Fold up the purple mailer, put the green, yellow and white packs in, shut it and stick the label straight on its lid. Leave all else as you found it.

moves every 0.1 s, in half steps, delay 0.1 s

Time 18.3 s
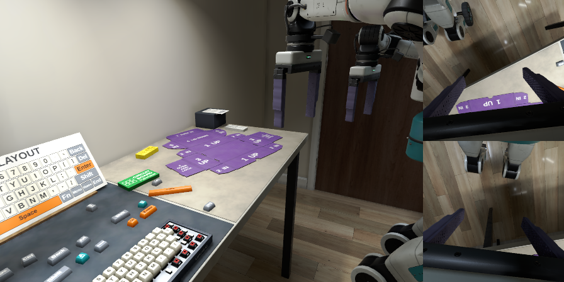C519 R627564476500600500422500438128e677506533 L554549419500600500422500437128e573489346

hold
R500496500 L500496500
R500482500e500482500 L500482500e500482500
R500466500e500464500 L500466500e500464500
R500454500e500456500 L500454500e500456500
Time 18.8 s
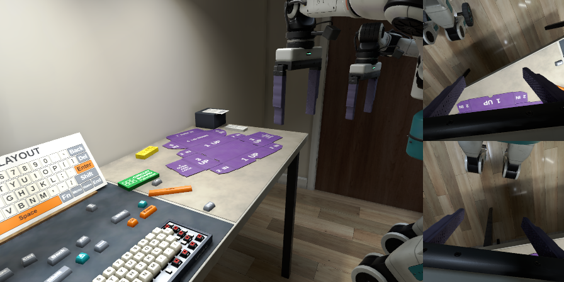C519 R627561476500600500422500438128e677505532 L554546419500600500422500437128e573488346

R500448500e500454500 L500448500e501454502
R500452500e500456500 L500452500e501456502
R500460500e500460500 L500460500e500460500
R500462500e500460500 L500462500e500462500
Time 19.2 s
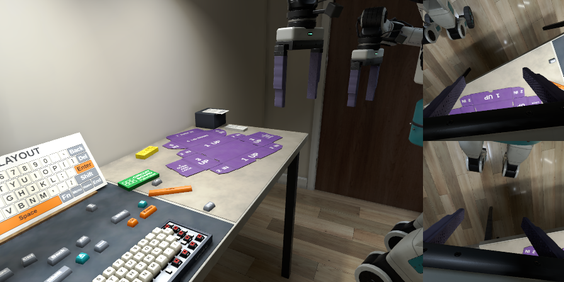C519 R627550476500600500422500438128e677495532 L554535419500600500422500437128e573478347

R500464500e500462500 L500464500e500462500
R500470500e500466500 L500470500e499466498
R500484500e499476503 L500482500e497476499
hold
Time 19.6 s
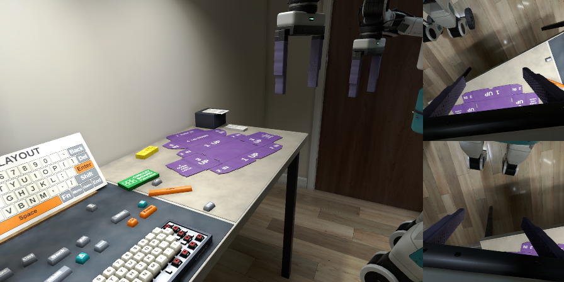C519 R627543476500600500422500438128e677486532 L554528419500600500422500437128e573469347

R500500500
L500500500
hold
hold
L498500501
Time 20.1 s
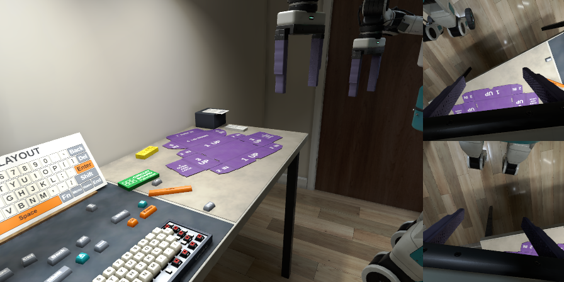C519 R627543476500600500422500438128e677485533 L554528419500600500422500437128e573468346

L495504503501502502500
L489510509504502502500
L482516516508504505500
L475522521512506507500
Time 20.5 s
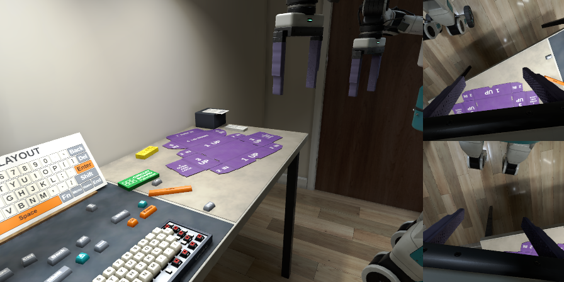C519 R627543476500600500422500438128e677485533 L552529420499600502421500438128e572469346

L468526528513510508500
L462532534515512512500
L458536542516514514500
L456540550520516516500
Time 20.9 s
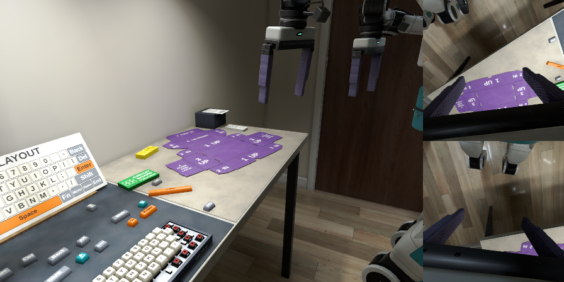C519 R627543476500600500422500438128e677485533 L545536427492599513417501445128e569476346

L454542558522518519500
L455542570524522523500
L458542579525526524500
L465538589527530528500
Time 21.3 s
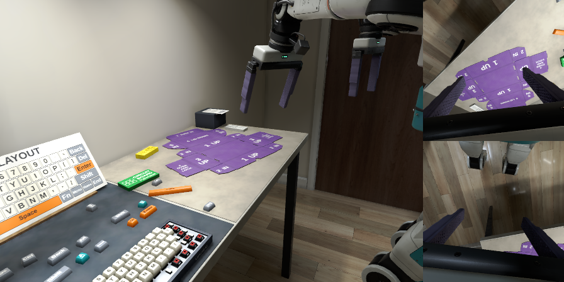C519 R627543476500600500422500438128e677485533 L535545441482593532409497459128e565486347

L474534600530534531500
L486528611530538535500e483582521
L502520620532542539500e485580529
L516510621528546544500e487570532
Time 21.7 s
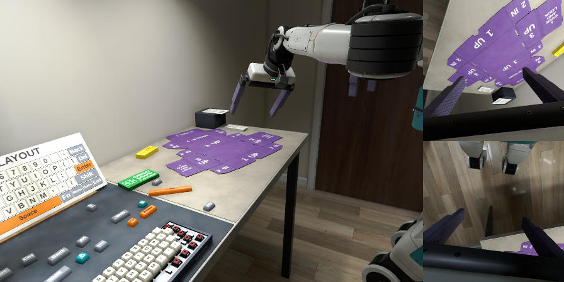C519 R627543476500600500422500438128e677485533 L531553464474578557403481482128e562503351

L522508600517552556500e492558529
L520510575503556572500e496546527
L519516559492558584500e496538524
L524510556487560590500e496534527
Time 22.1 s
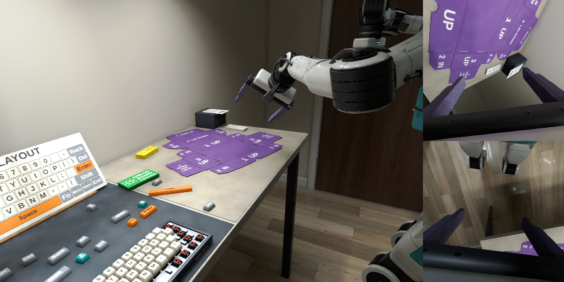C519 R627543476500600500422500438128e677485533 L536556484470559575422439517128e560517357

L534506556484560594500e497534528
L545496562488560599500e496532531
L554464577501558597500e493524533
L561412594521556584500e487510539
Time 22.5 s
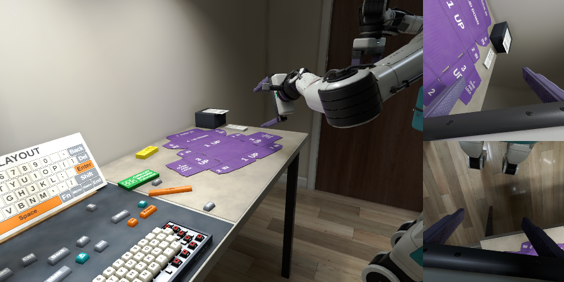C519 R627543476500600500422500438128e677485533 L545555498470542586497410543128e559524364

L568374594536554567500e481494541
L582368578539556556500e478482540
L596384557532558553500e479476537
L607410536526558555500
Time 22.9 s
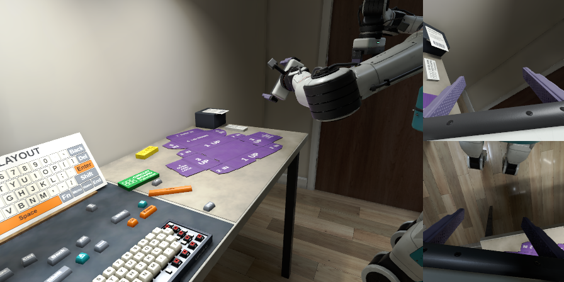C519 R627543476500600500422500438128e677485532 L562530516498508600555417507128e555524373

L612442518519558555500e482470535
L609472503511558555500
L597502487504558557500
L581524474496554557500
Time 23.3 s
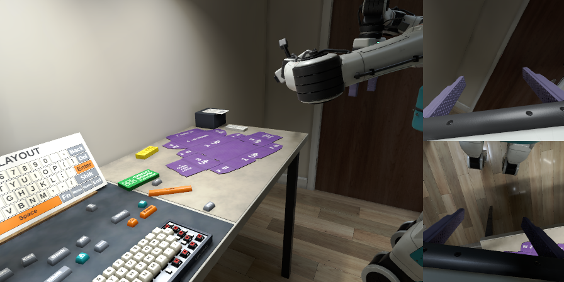C519 R627543476500600500422500438128e677485532 L587519518540503591579448467128e551517381

L563544464491550556500
L539558458486546556500
L515566452481540555500
L493568449477534553500
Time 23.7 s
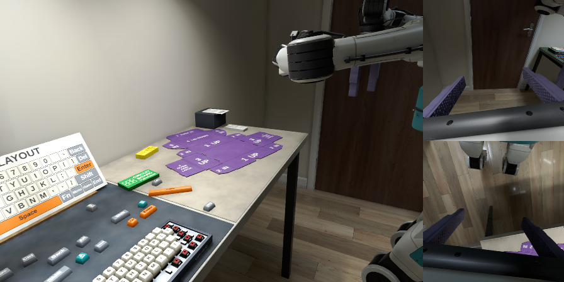C519 R627543476500600500422500438128e677485532 L598530510564532570577480439128e549508387

L474566448475530550500
L456560447474526545500e496460517
L446550447475522542500e499458510
L442540447474516541500e500460512
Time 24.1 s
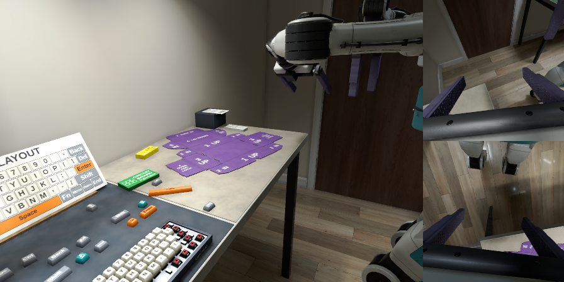C519 R627543476500600500422500438128e677485533 L591544498558565548567496425128e548500391

L440532451475512538500
L437522455478510533500
L442516459480506527500
L450510463482504524500e502476506
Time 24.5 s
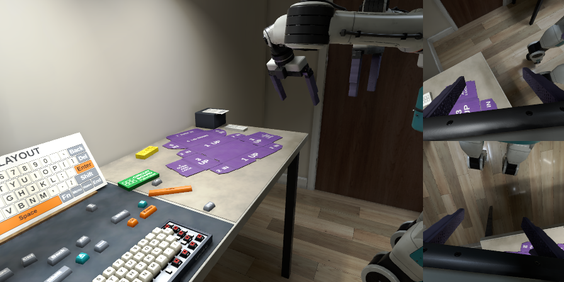C519 R627543476500600500422500438128e677485532 L576550488541586531560500420128e548493392

L457504471484504520500e502476503
L467502478488502515500e502484506
L479502485492500510500e501492502
L487500492496500505500e501492502
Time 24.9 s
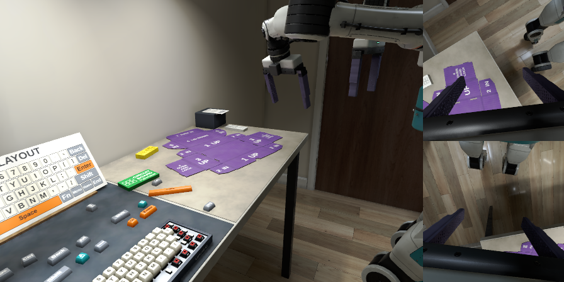C519 R627543476500600500422500438128e677485533 L568551482529593521559500419128e549489393

Le500498500
hold
hold
hold
hold
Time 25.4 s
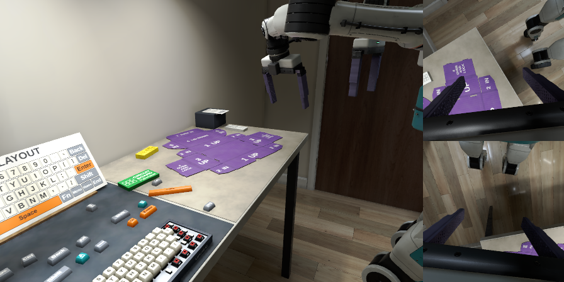C519 R627543476500600500422500438128e677485533 L567551482528594520559500419128e549488393

R497500502
R489504505500500504500
R479508509501502509500
R469510515503502515500e510492505
R458512523505502518500e513484506
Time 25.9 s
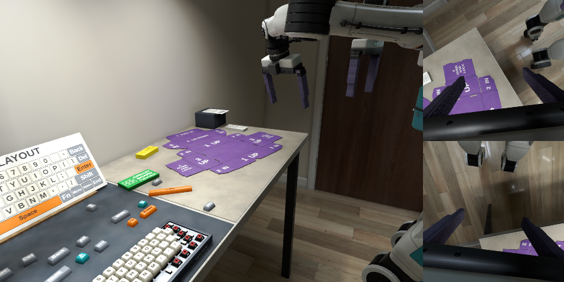C519 R625544478497600500422498438128e677485533 L567551482528594520559500419128e549488393

R447512529505500523500e513488506
R440510536507498526500e517488508
R434508545508498531500e524484511
R427504552510494534500e523484509
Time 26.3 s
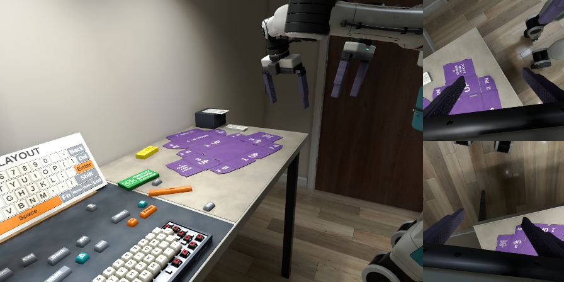C519 R614547484480598505423488438128e680482534 L567551482528594520559500419128e549488393

R424498556514490536500e526484511
R423492562515488538500e528482510
R425484565519482540500e534480512
R431478563522476541500e535478510
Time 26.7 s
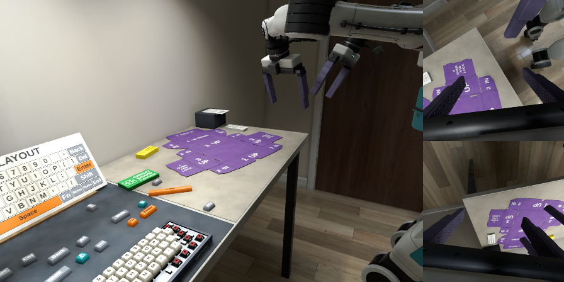C519 R597547497455588512432475431128e686479536 L567551482528594520559500419128e549488393

R440472558525472539500e538480511
R449466550527466538500e541482512
R458462534528458536500e544484512
R469454511527452535500e543488511
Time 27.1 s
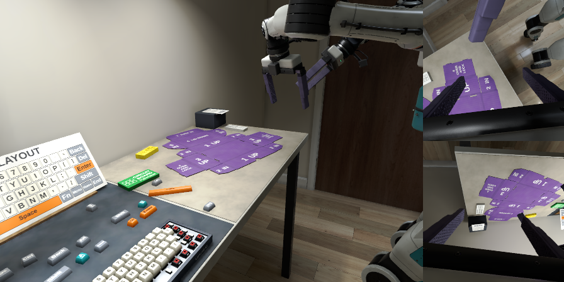C519 R584541511428568514457474413128e694474539 L567551482528594520559500419128e549488393

R477442479526446536500e544498512
R485428448525438539500e540510514
R497414421525432543500e540518517
R516404406528430546500
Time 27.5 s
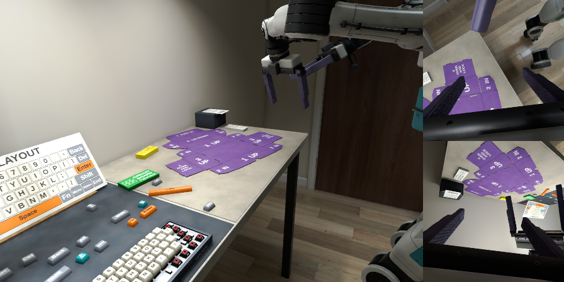C519 R579528507411545492503488401128e704473541 L567551482528594520559500419128e549488393

R540408403530430547500
R560422409535432547500
R578442421539434546500e540536514
R593466437543436541500e542540513
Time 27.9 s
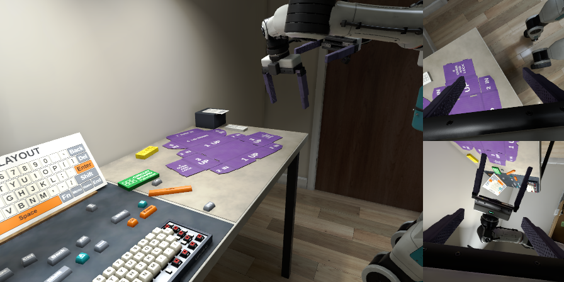C519 R586509486415521452552522418128e712478544 L567551482528594520559500419128e549488393

R600494456547440536500e540536510
R602520474551444534500e538528507
R599544498555448529500e537528505
R588566526560454526500e535524503
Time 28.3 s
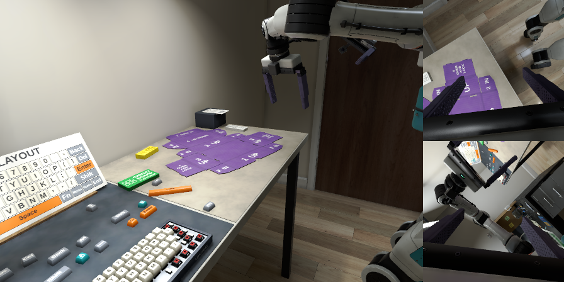C519 R607506476438524426568563464128e722485546 L567551482528594520559500419128e549488393

R571582554564462521500e530524502
R554586577563470516500e526516500
R541586593560478511500e521510499
R532580601556482506500e516510499
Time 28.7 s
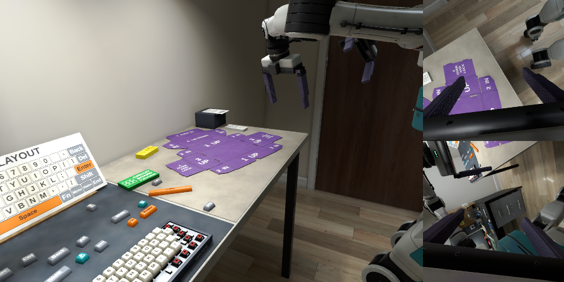C519 R624523486455552428560578518128e729490546 L567551482528594520559500419128e549488393

R528574606554484503500e516506499
R528564606550486501500e513504499
R529554600544490498500e511504498
R529546593539492494500e513504499
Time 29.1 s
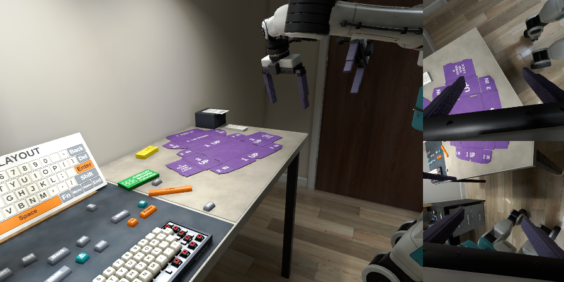C519 R632540509461577449553564556128e733492546 L567551482528594520559500419128e549488393

R529536586536492493500e513502499
R527528575530494495500e506502498
R525522565524496494500e509504499
R522516552519496492500
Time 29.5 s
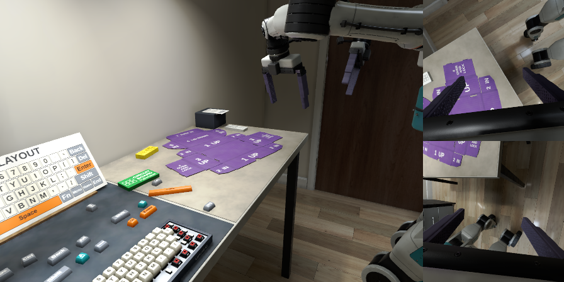C519 R639548528467589470552544574128e736493545 L567551482528594520559500419128e549488393

R518512539516498495500
R511508524509498496500
R505502511
R502500503502500499500
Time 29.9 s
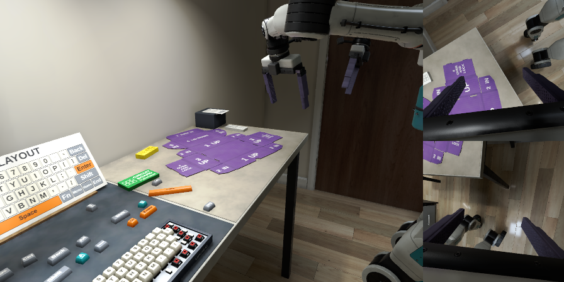C519 R644551537472594479551533579128e737493545 L567551482528594520559500419128e549488393

hold
R500500500
hold
B500500501
B500500506
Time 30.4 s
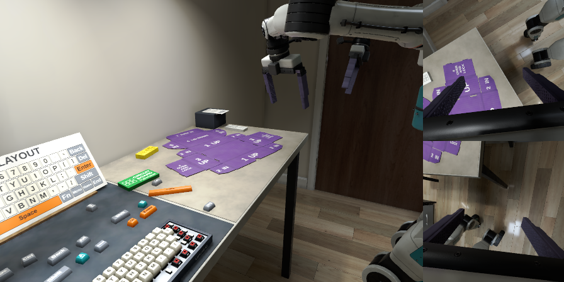C519 R644551537473594480552532579128e737493545 L567551482528594520559500419128e549488393

B500500513
B500500521
R499500498 L499500498 B500500529
B500500536
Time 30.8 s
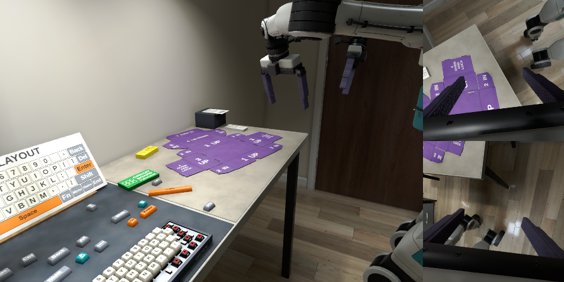C519 R640551536473594479549532581128e732493547 L565551477527594521562500421128e550488388

B500500543
R497500499 B500500549
L499500498 B500500555
B500500561
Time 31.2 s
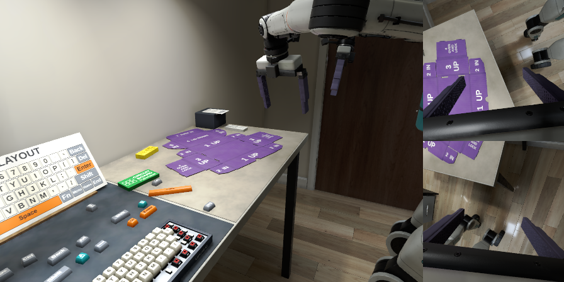C519 R625551529476594475538532587128e715493553 L558551462524594524571500430128e556488371

B500500566
B500500570
B500500573
B500500576
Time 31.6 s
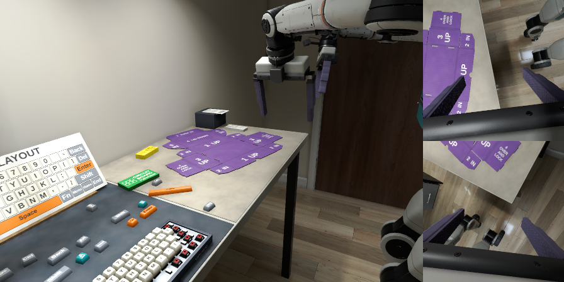C519 R604551516482594471519532593128e688493557 L553551436519594529584500446128e569488347

B500500579
B500500581
B500500581
L502500499 B500500581
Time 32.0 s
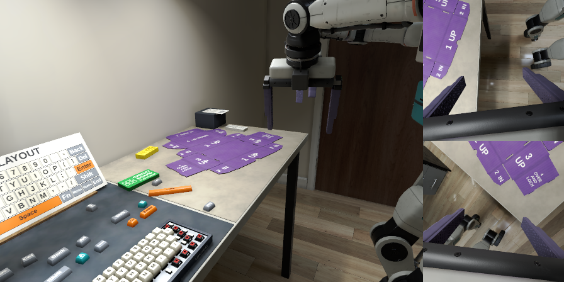C519 R584551494489594468496532595128e655493555 L553551404511594533595500468128e590488322

B500500580
B500500578
B500500576
R500500500 B500500573
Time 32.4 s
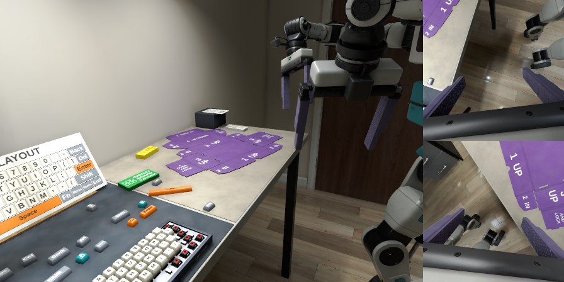C519 R569551468498594466473532591128e623493544 L562551373503594534600500492128e618488302

B500500570
B500500566
B500500560
L498500501 B500500554
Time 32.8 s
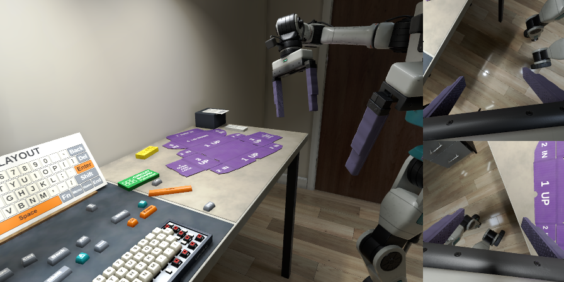C519 R561551442505594466454532583128e598493529 L575551348495594534599500514128e646488292

B500500549
B500500543
R501500502 B500500535
B500500528
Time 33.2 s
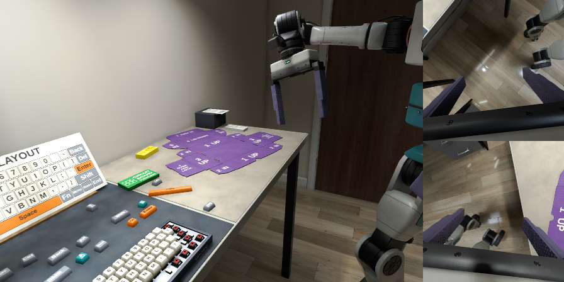C519 R560551424510594468441532574128e582493515 L588551333490594533596500529128e666488288

B500500521
R498500501 L498500501 B500500513
hold
R499500503 B505500501
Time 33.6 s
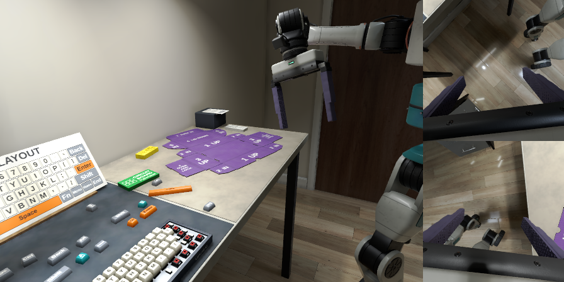C519 R560551416512594468436532570128e576493508 L594551327488594532593500536128e675488287

B515500500
L497502499 B526500500
B536500500
B545500500
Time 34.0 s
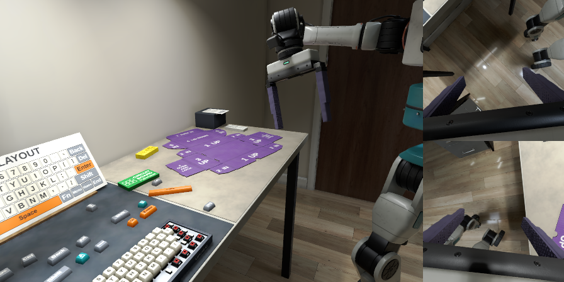C519 R555551414512594468436532570128e571493506 L589551325487594532593500536128e670488285

B553500500
B559500500
B563500500
B565500500
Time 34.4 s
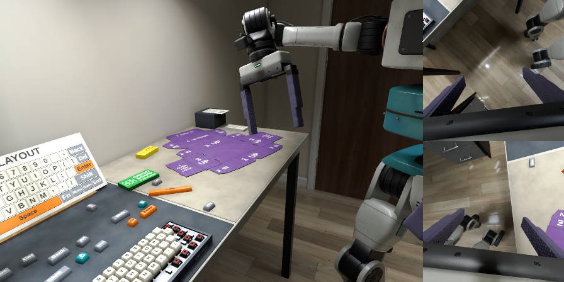C519 R534551404512594468436532570128e550493496 L567551315488594532593500536128e649488275

B564500500
B562500500
B558500500
B553500501
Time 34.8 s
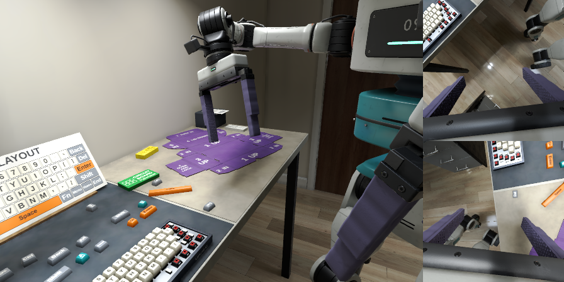C519 R507551392513594468436532570128e523493485 L541551304488594532593500536128e622488264

B546500501
B537500500
B527500499
B516500500
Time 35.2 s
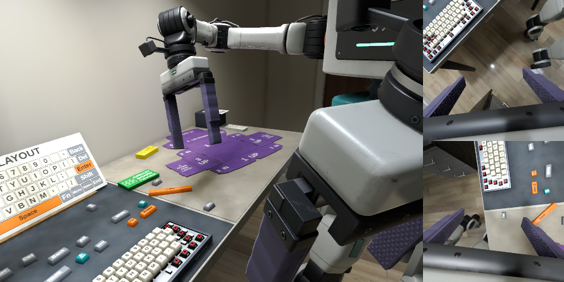C519 R488551384513594468436532570128e504493476 L522551295488594532593500536128e603488255

B506500500
B500500495
B499500488
B500500479
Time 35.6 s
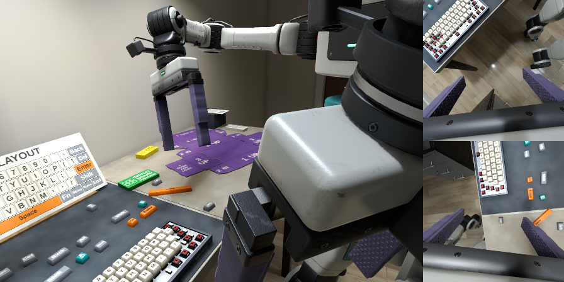C519 R484551383512594468437532571128e501493475 L518551294488594532594500535128e599488254

B500500471
L498500501 B500500463
R501500502 B500500456
B501500450
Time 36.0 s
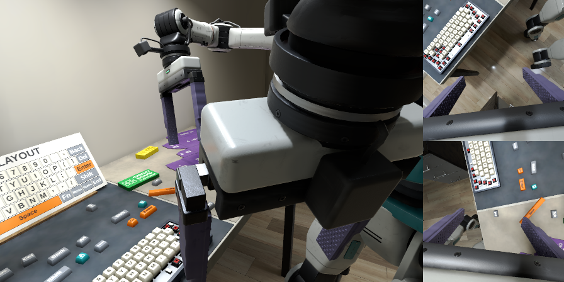C519 R484551393509594467443532576128e509493484 L510551302491594533596500527128e587488255

L498500501 B501500444
B500500438
R501500502 B500500433
L501500502 B500500428
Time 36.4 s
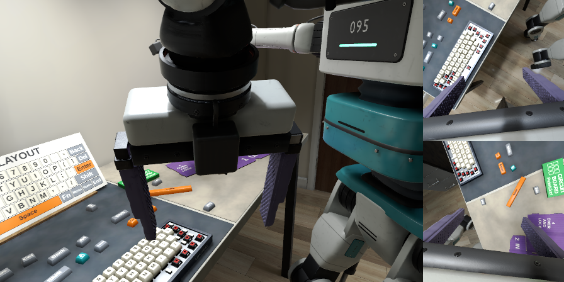C519 R487551414504594466457532584128e527493499 L496551320497594534599500510128e564488260

B500500425
B500500423
B500500421
B500500419
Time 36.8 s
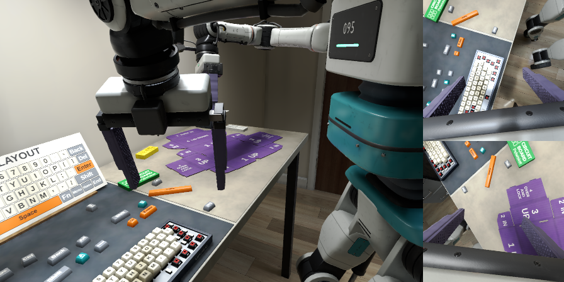C519 R496551441496594466477532592128e554493514 L483551347505594534599500487128e536488273

R501500502 B500500419
B500500421
B500500422
B500500424
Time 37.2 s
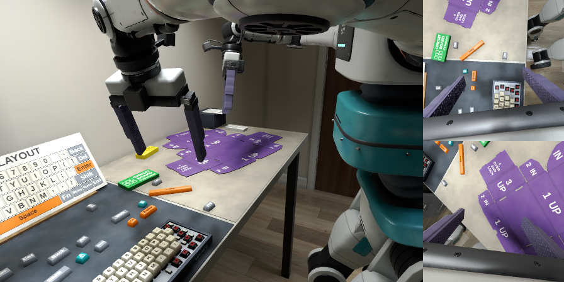C519 R513551466487594468501532595128e587493523 L477551378513594532593500463128e509488294

B500500427
B500500432
B500500437
R499500498 B500500442
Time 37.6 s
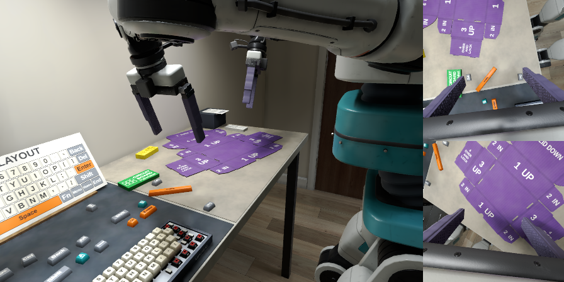C519 R533551485480594472522532592128e618493523 L478551408520594528582500443128e490488318

B500500447
B500500454
B500500461
L499500498 B500500469
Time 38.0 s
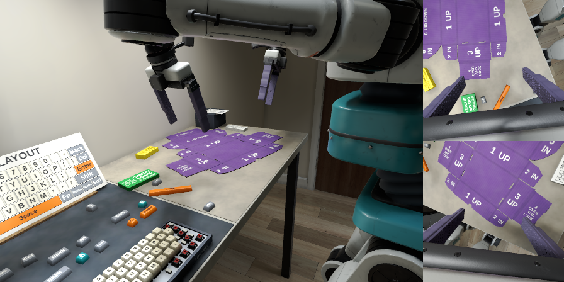C519 R550551496476594475537532587128e640493519 L483551428524594524571500430128e480488338

R497500499 B500500477
L499500498 B500500485
L499500498 B500500492
hold
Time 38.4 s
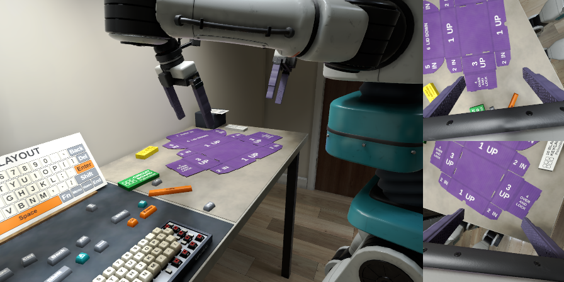C519 R558551500474594477544532584128e650493516 L486551437526594522566500425128e476488348

hold
R457514489491508504460 L537524524494500509500
R418530479482516509460 L573546550486500519500
R404538477480520510460 L586556563483500521500
